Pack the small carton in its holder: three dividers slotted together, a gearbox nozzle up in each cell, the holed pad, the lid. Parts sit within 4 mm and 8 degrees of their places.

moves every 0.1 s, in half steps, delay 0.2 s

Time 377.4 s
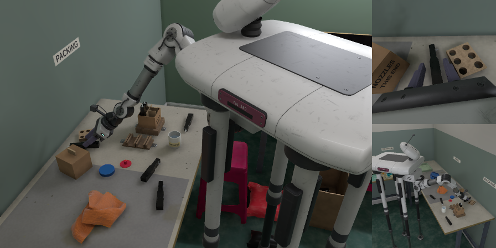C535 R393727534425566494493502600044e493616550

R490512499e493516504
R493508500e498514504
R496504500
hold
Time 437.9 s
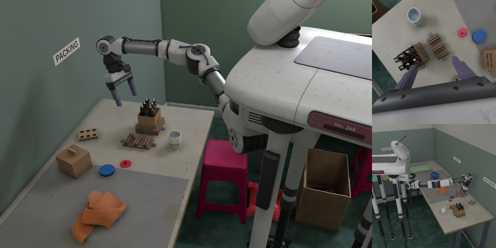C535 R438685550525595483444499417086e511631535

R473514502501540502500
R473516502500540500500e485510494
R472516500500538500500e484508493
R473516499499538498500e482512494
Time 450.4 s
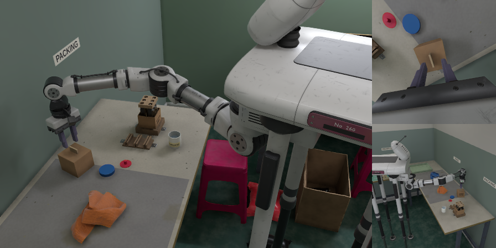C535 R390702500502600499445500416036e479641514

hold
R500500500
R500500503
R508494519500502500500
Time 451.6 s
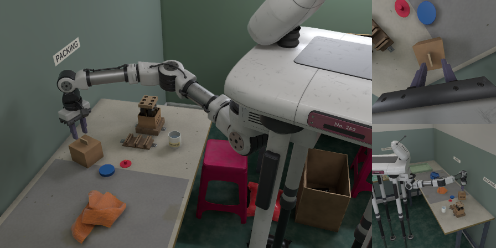C535 R397702514500600499445500416036e487640522

hold
R501514502
R502528506
R502538506
R502536506
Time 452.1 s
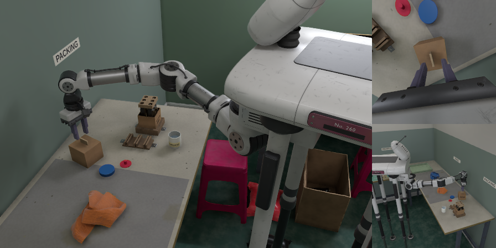C535 R397704514500600499445500416036e488641522

R503530503
R501524502
R500518500
R500514500
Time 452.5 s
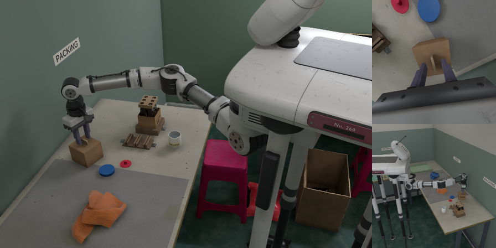C535 R398711515500600499445500416036e488645524

hold
hold
R500500500500502500464
hold
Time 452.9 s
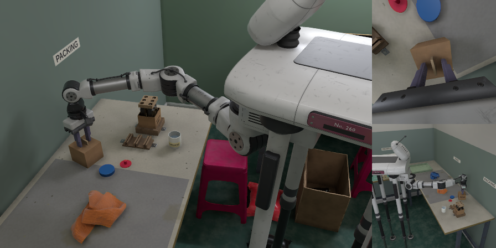C535 R398713515500600499445500416036e488646524

hold
hold
hold
hold
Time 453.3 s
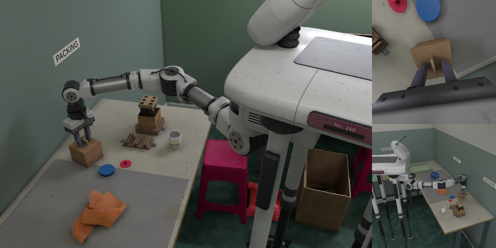C535 R398713515500600499444500417032e488646524

hold
hold
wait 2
R501474502500504500500e502482499
R503448503500508500500e503466497
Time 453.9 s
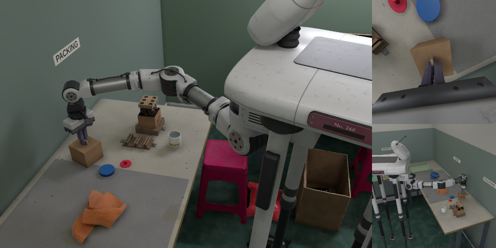C535 R398713515500600499444500417004e488646524

R509420508500518500500e510454500
R519406513500528500500e517454504
R530400524500534500500e529448510
R541404534500538500500e540446514
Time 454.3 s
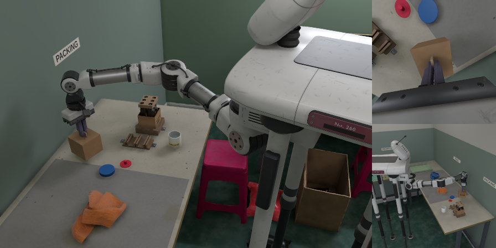C535 R399701517500600499437500422004e489641524

R552416547500540500500e551450520
R563428557499540498500e559456524
R571442563499540498500
R577452568500540500500
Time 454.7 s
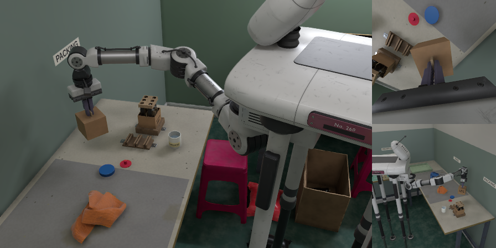C535 R408682525500600500418500443004e497630527

R582464570500540500500e575472528
R584474573500538497500e579476523
R585484575500538497500e574494527
R584490576500540500500e574510530
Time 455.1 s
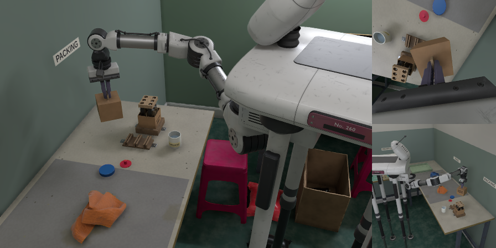C535 R424673539500600499405500469004e513623533

R580496574500540500500
R576500570500540500500
R571506563500538500500
R567510559500536500500e553498508
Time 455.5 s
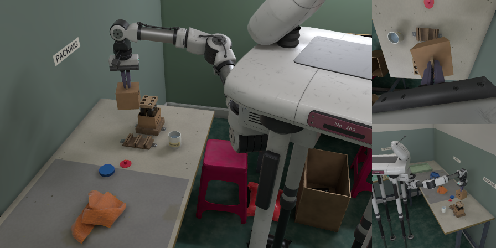C535 R441671555500600499400500497004e528623538

R558516551499528498500e545498504
R546516543500518497500
R525512524502508499500
R509504508
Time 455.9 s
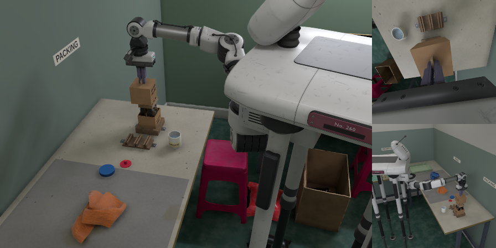C535 R455673567500600499402500520004e540623540

R500500500500500500500
hold
hold
R500506500
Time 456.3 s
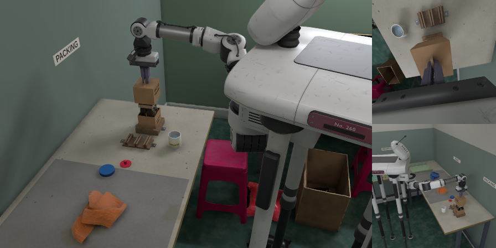C535 R457674569500600499403501523004e542624541

R501512502
R500526503
R500536503500502500500
R500548503
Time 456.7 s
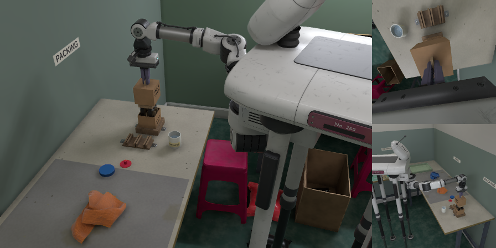C535 R457676569501600499403501522004e542624541

R500554503497500500500
R498548504495500497500e492524506
R495536504495500497500e487514503
R497520503
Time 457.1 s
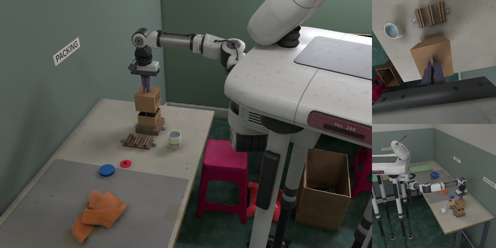C535 R457687570502600497403502523004e542631543

R498512501
R501506502
R500504500
R502502499
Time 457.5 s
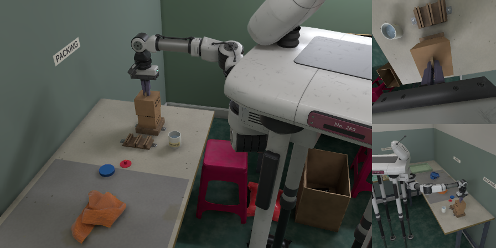C535 R456690570502600496403503523004e541632543

R502502496
R502502499
R502504499
R502506499
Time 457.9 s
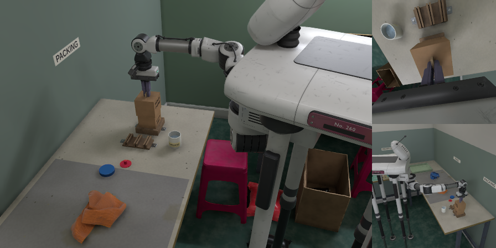C535 R456691570502600496403503523004e541632543

R500506497501500502500
R500506497504500502500
R502504496505500503500
hold
